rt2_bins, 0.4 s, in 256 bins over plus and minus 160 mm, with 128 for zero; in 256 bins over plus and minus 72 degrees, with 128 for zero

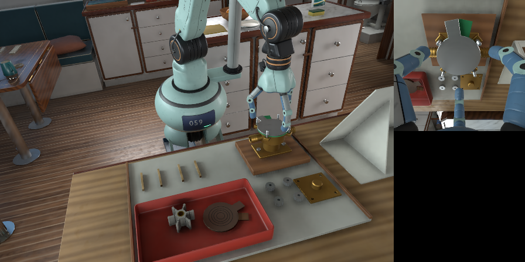R 444 137 152, 0 1 -100, 50 87 0, 101, tips 0 -58 147, 51 29 147, -51 29 147. Base. Camera 1073 -208 593, -81 15 -56, 24 97 -8

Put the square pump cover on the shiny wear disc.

0 138 131 135 128 128 128 118 128 138 128 119 122 128 138 123 128 128 128 128
